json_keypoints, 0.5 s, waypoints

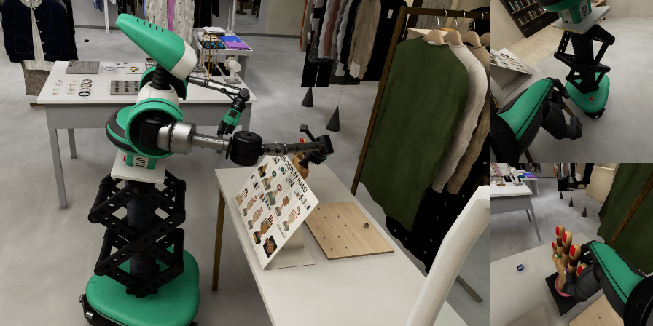R 630 -3 172, -38 35 -86, 65 76 3, 10, tips 18 30 106, 18 65 108, 6 45 66, -10 43 57, -22 41 52. L 311 354 121, -32 13 -94, 36 93 0, 26, tips 17 -18 106, 16 -75 108, 6 -43 74, -10 -40 66, -22 -39 59. Base. Camera 144 -1399 937, 15 86 -48, 99 -12 10
{"right": {"points": [675.5, -45.3, 274.9, 620.5, -15.0, 171.6, 640.2, 8.3, 172.4], "thumb": [17.8, 29.8, 106.2], "index": [17.7, 65.2, 107.7], "middle": [6.2, 45.2, 65.6], "ring": [-10.2, 42.5, 57.4], "little": [-22.1, 41.4, 52.2]}, "left": {"points": [349.4, 338.9, 234.2, 319.5, 375.5, 121.6, 303.0, 332.6, 121.4], "thumb": [16.7, -18.5, 106.2], "index": [16.2, -75.4, 107.9], "middle": [6.3, -43.5, 74.3], "ring": [-9.8, -39.6, 66.2], "little": [-21.6, -38.8, 59.4]}, "base": [0.0, 0.0, 0.000]}

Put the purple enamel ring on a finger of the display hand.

{"right": {"points": [675.3, -45.5, 273.0, 623.9, -11.0, 169.7, 636.8, 4.3, 170.3], "thumb": [17.5, 33.3, 104.7], "index": [18.1, 61.8, 106.1], "middle": [6.2, 44.9, 63.7], "ring": [-10.2, 42.9, 56.7], "little": [-21.7, 41.5, 52.2]}, "left": {"points": [348.6, 339.4, 234.5, 319.1, 376.1, 121.7, 302.6, 333.0, 121.5], "thumb": [16.6, -18.2, 106.1], "middle": [6.3, -43.5, 73.5], "ring": [-9.9, -39.7, 66.3], "little": [-21.4, -38.8, 59.3]}, "base": [-0.2, 0.2, 0.000]}
